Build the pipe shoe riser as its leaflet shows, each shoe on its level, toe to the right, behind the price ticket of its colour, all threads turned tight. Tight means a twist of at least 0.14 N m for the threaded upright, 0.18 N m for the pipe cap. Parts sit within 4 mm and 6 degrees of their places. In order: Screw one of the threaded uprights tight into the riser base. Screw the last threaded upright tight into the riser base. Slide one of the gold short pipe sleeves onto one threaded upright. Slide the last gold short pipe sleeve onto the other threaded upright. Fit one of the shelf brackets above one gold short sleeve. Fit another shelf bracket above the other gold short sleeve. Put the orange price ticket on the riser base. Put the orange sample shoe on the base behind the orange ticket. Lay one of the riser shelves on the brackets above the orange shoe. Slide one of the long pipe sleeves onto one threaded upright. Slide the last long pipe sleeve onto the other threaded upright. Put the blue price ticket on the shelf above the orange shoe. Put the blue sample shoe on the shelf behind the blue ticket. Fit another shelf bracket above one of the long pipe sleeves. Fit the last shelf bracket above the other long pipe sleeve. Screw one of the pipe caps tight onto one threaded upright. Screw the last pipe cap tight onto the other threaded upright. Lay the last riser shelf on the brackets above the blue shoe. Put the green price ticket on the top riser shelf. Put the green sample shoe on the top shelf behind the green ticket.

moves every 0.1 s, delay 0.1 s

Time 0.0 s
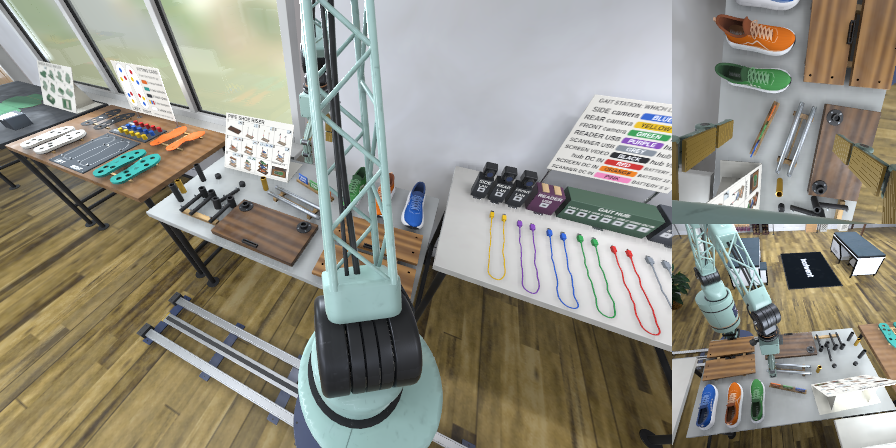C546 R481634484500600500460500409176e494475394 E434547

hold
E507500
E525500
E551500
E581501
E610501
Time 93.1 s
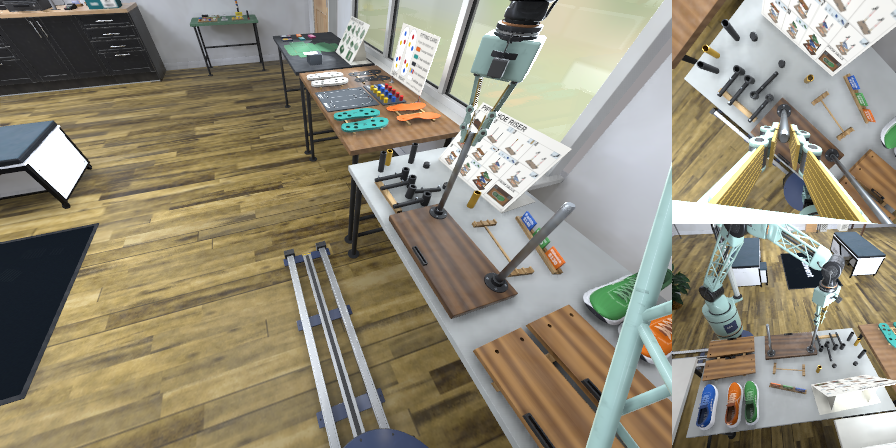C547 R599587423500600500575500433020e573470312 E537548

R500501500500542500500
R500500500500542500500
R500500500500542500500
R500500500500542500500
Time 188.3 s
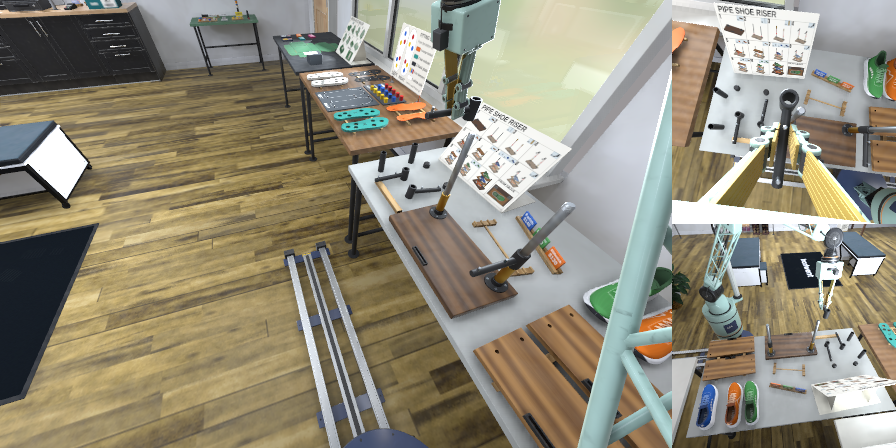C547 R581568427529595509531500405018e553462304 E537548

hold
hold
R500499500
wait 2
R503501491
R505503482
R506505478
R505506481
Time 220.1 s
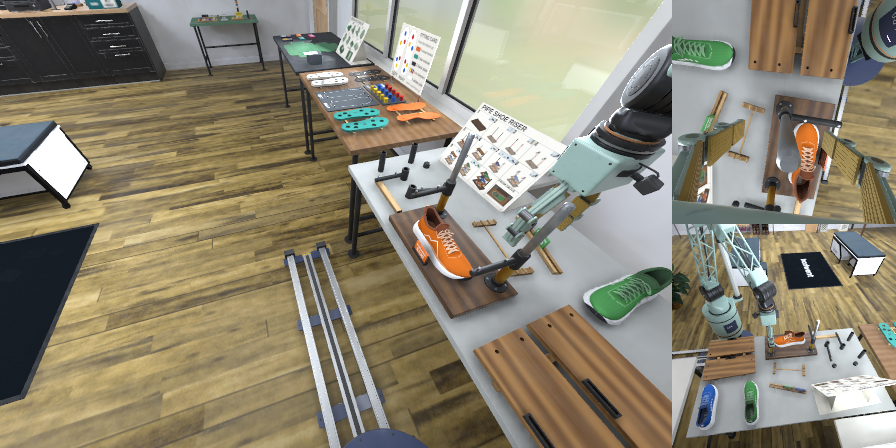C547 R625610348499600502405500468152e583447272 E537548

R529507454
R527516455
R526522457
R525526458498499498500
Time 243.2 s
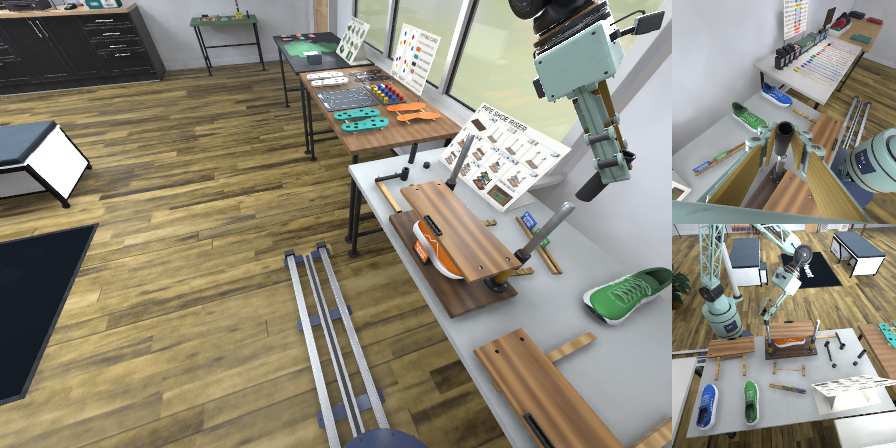C547 R626561347553570453433501425027e562449282 E537548

R497511500
R500511500
R501513500
R500520500500500500500
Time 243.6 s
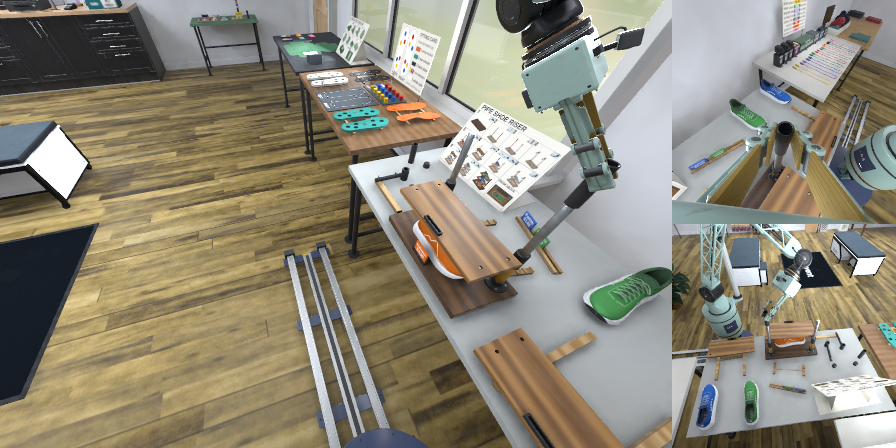C547 R624566347552571452433500426027e562450285 E537548

R500529500
R500537500
R500542500
R500544500
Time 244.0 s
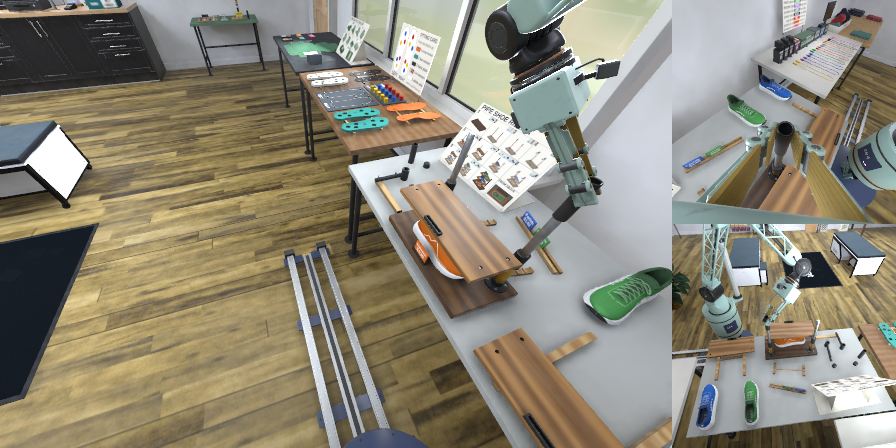C547 R624577347552570452433500426027e563453290 E537548

R500544500
R500543500
R500541500
R501534500
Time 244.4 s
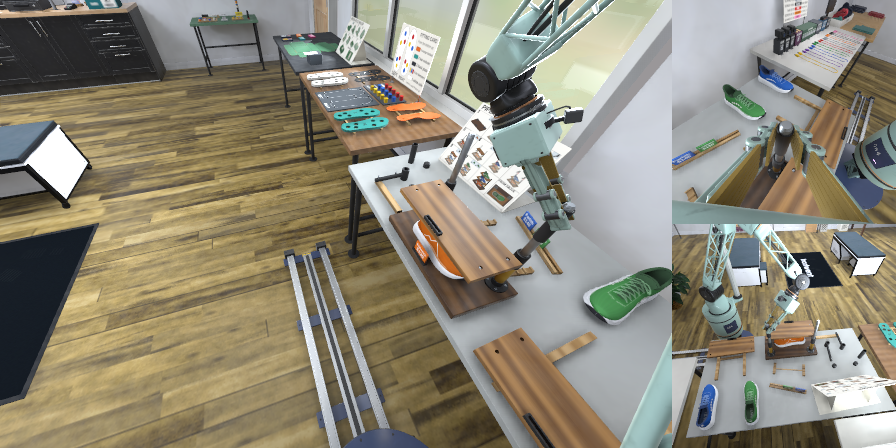C547 R624596347552570452433499426027e565459300 E537548

R501527499
R500517499
R500510500
hold
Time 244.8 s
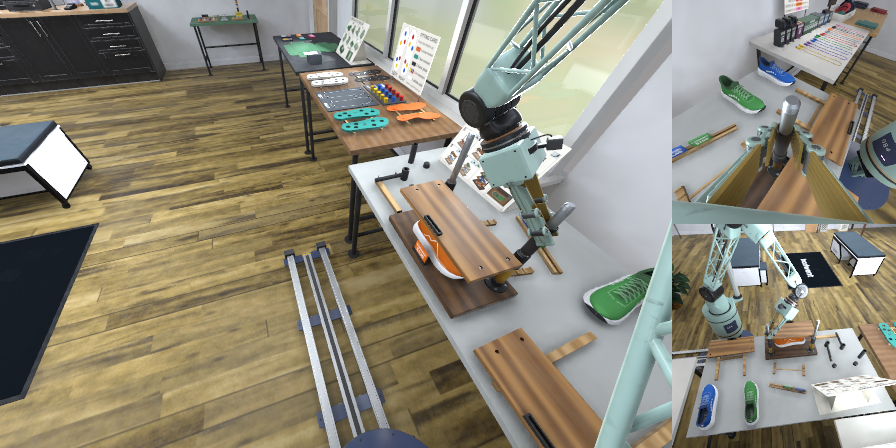C547 R624608347552570452433500426027e566464306 E537548

hold
hold
R501500499500500500518
hold
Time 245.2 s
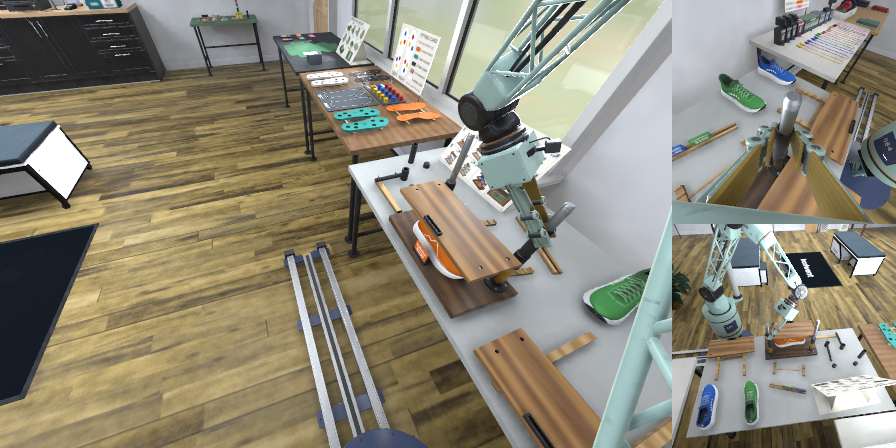C547 R624609347552571452433500426027e566464306 E537548

hold
hold
hold
hold
R494491505
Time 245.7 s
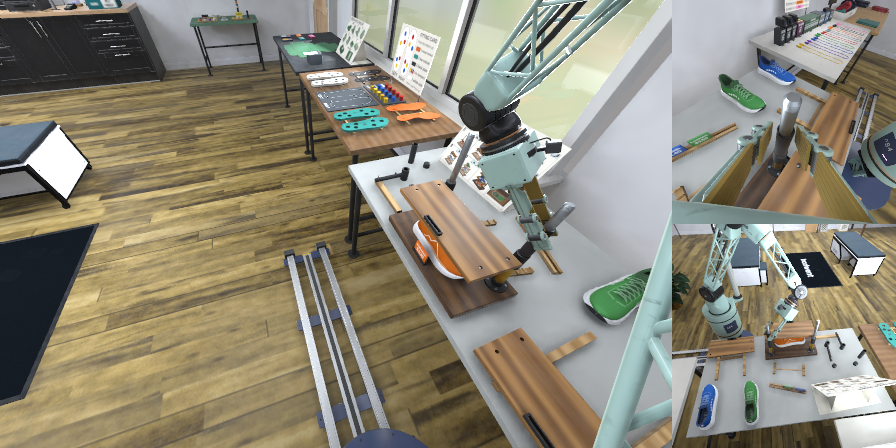C547 R624609347552571452433500426046e566464306 E537548

R489481510
R484472515
R483471518500499500500
R477480527500494500500
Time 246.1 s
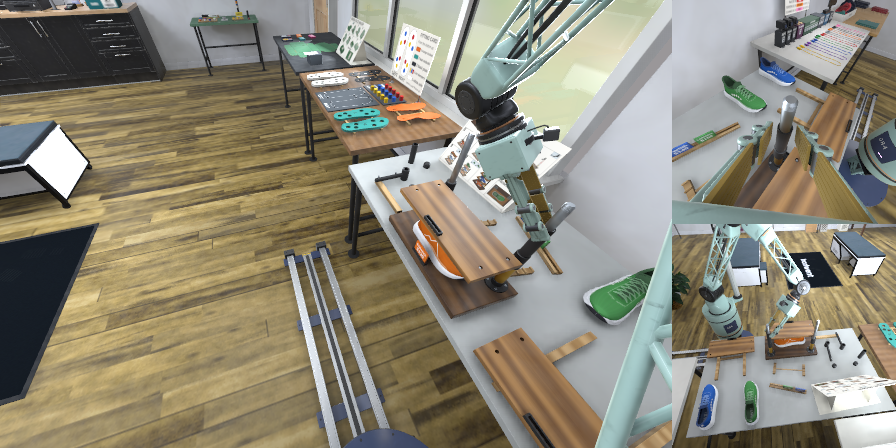C547 R620602350552571453433500426046e563463304 E537548

R473492535499488500500
R470504542499484500500
R469510544500482499508
R469512546501480499500
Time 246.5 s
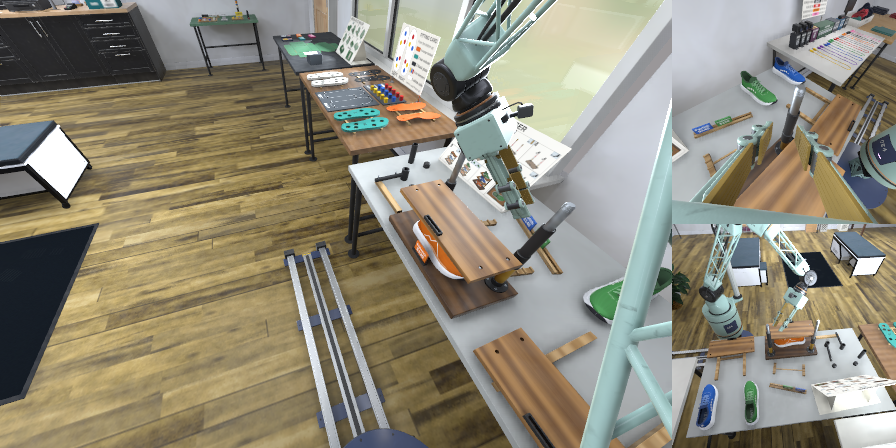C547 R609598364558571460444499417046e555463306 E537548

R469513546501480500500
R470512546501480501500
R470512546501479501500
R469513547501479501500
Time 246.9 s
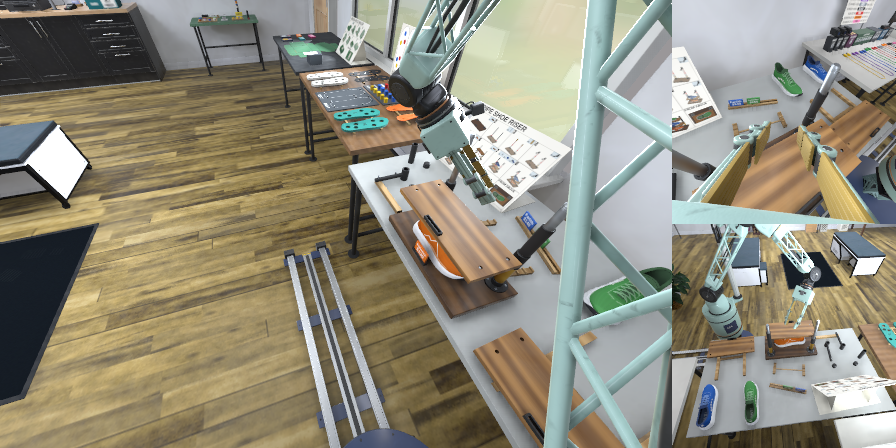C547 R597602383567570476468499405054e544468312 E537548

R470513548502480501500
R473513549502480501500
R475512550502480500500
R479512552502482500500
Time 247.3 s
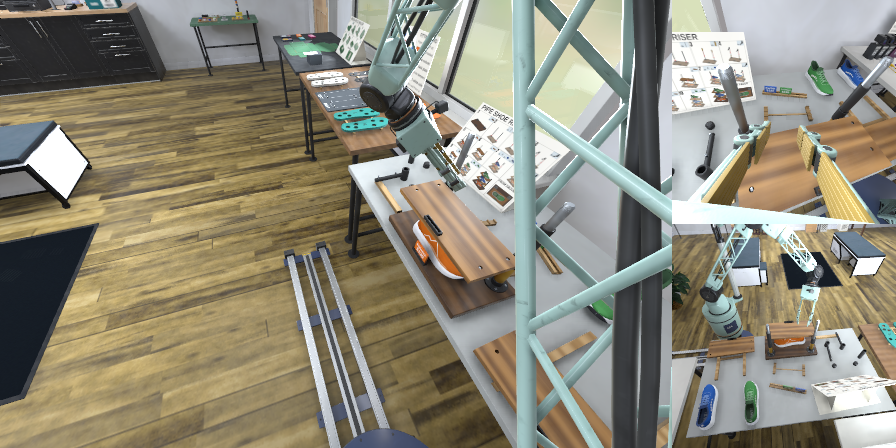C547 R585608403571571495495498400054e536472317 E537548

R483511554502484501500
R492511555502487501500
R501510555502489501500
R507511556502491501500
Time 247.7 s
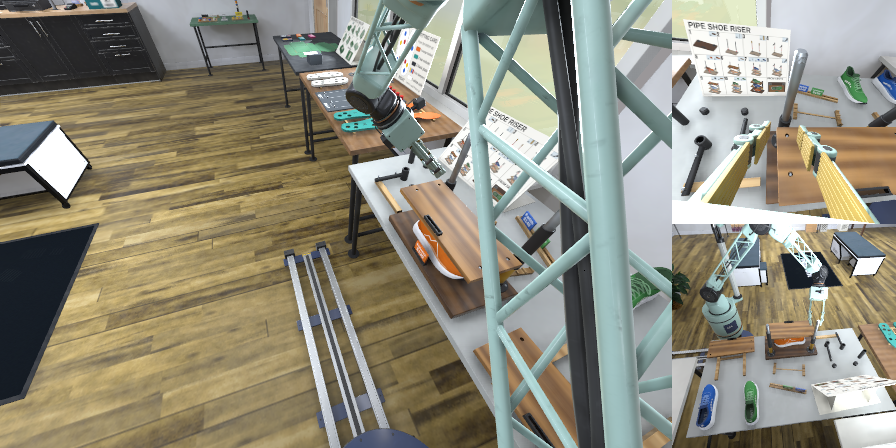C547 R578612424570571509516497401054e532480324 E537548

R510512555503491500500
R510514555503489500500
R510515555503488500500
R509516555503487500500
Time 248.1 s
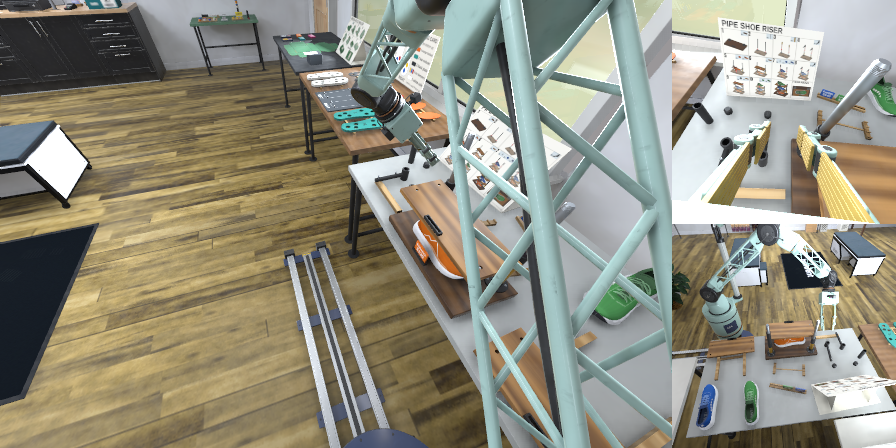C547 R581617447568571516526497404054e535492335 E537548

R508517555503486499500
R507518554503486499500
R507518554503485500500
R507518555503485500500
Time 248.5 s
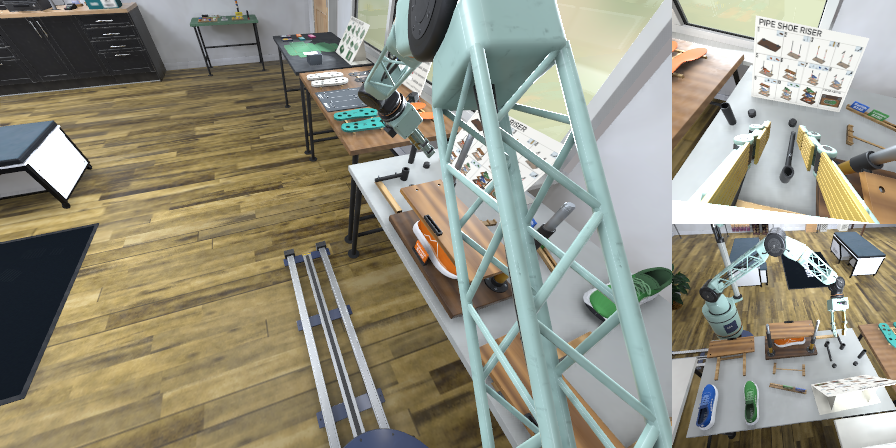C547 R584624469565572527541497409054e538505345 E537548

R507518555504485500500
R506520555504484500500
R507518554504484500500
R507517552503485500500
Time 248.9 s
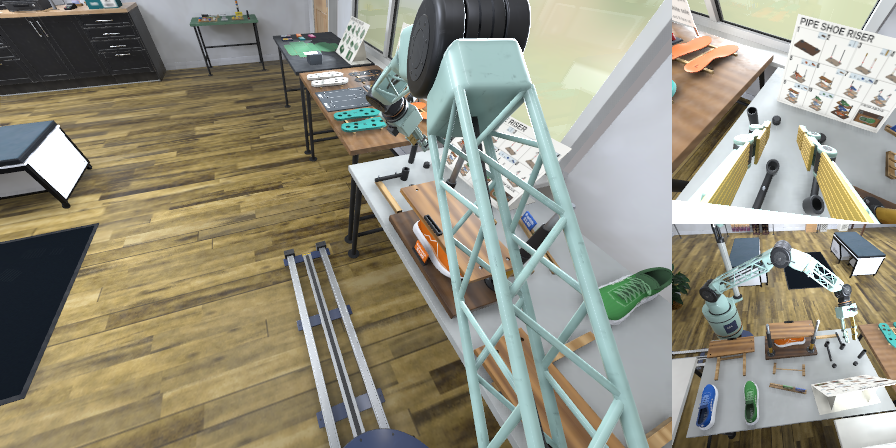C547 R586632492558572538557497418054e542519353 E537548

R506516548503486500500
R506513539504489500500
R505509530504491500500
R503506520503493500500
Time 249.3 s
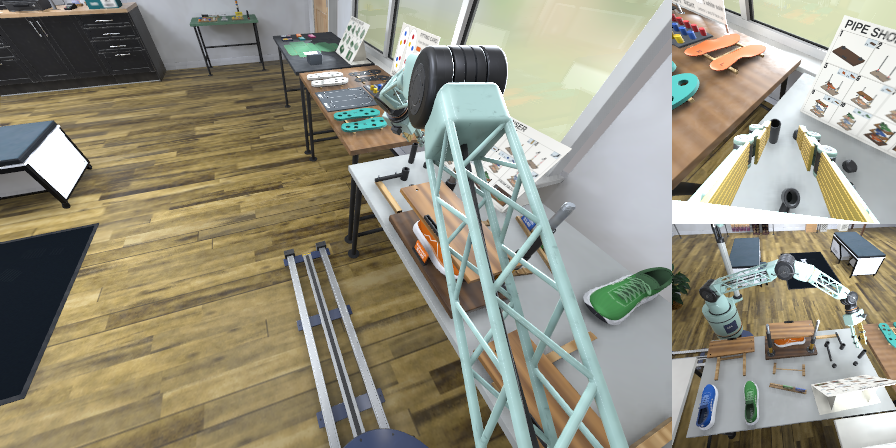C547 R588638510551572547570498428054e547534360 E537548

R502504513503495500500
hold
hold
R500499501
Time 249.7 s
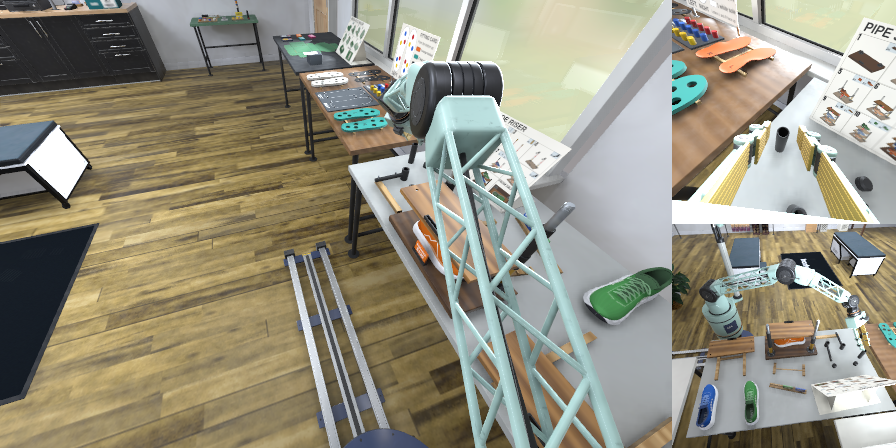C547 R589640516547571552574499433054e549539362 E537548

hold
hold
hold
hold
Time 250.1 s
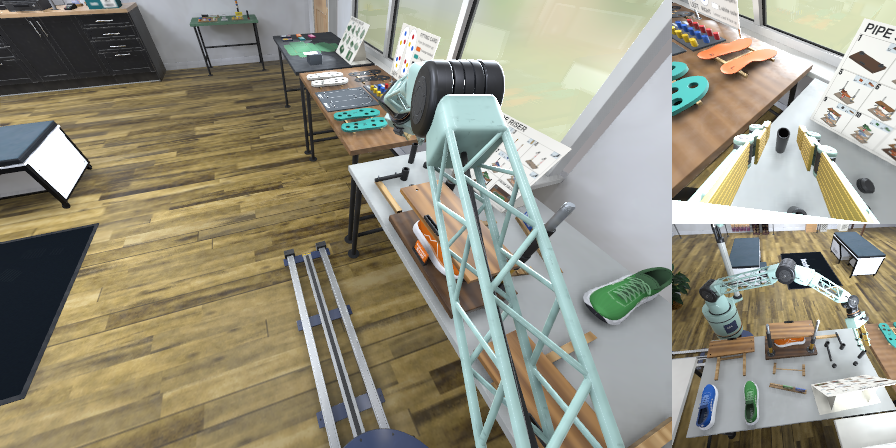C547 R589640517547571553574500433054e549538362 E537548

R502510501
R504519503
R507527506
R508526507
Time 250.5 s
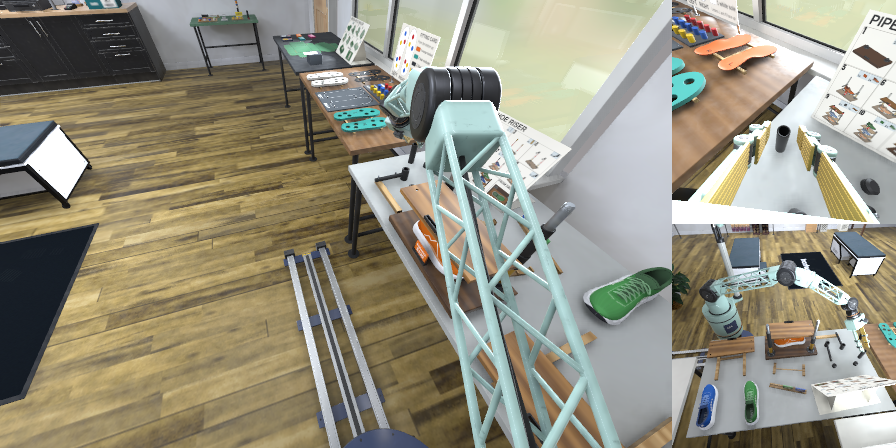C547 R590645517547571552574500433054e549541363 E537548

R507525507
R506521506
R504515504
R503510503
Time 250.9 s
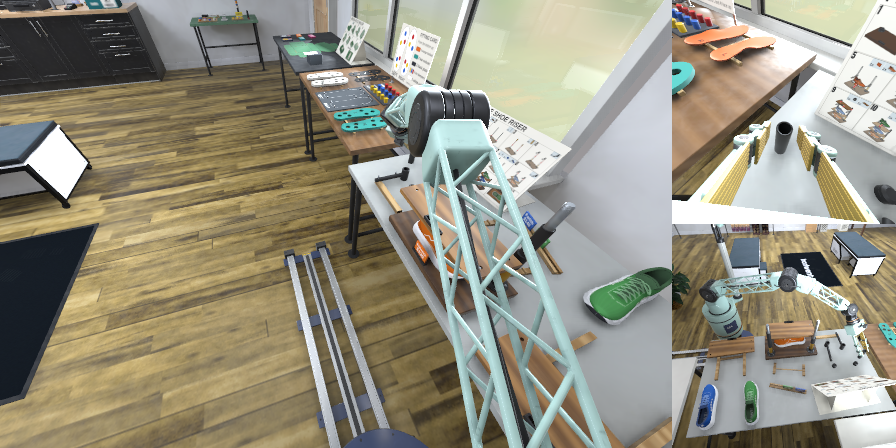C547 R593655520547571552574500433054e551551366 E537548

hold
hold
hold
R500500500500500500460
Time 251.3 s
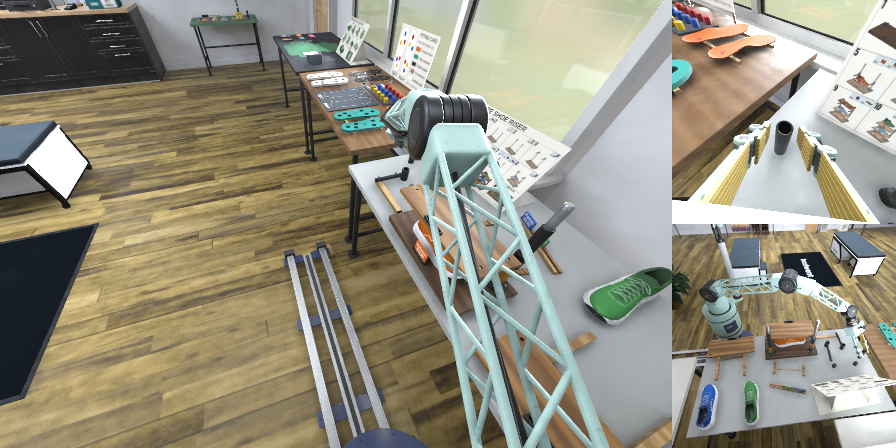C547 R593657521547571553574500433054e552553367 E537548

R500501500500500500460
R500500500500500500460
R500500500500500500460
R499500500500500500463
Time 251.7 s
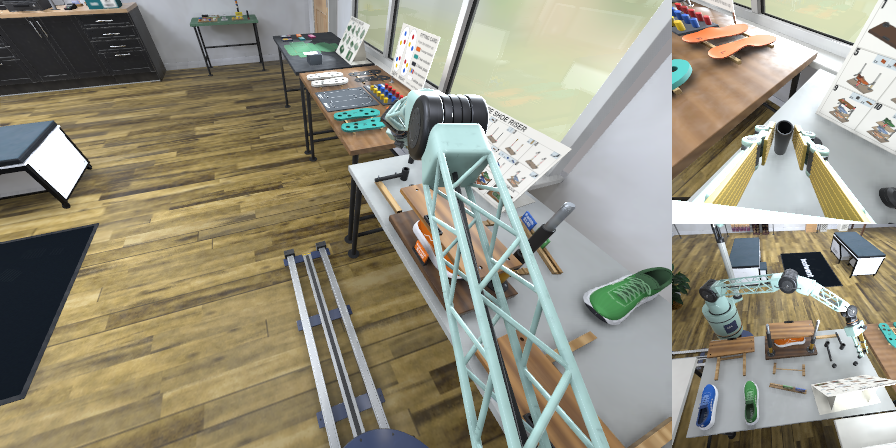C547 R593657521547571553574500433029e552553367 E537548

R500500500
R500500500
hold
hold
R500489500
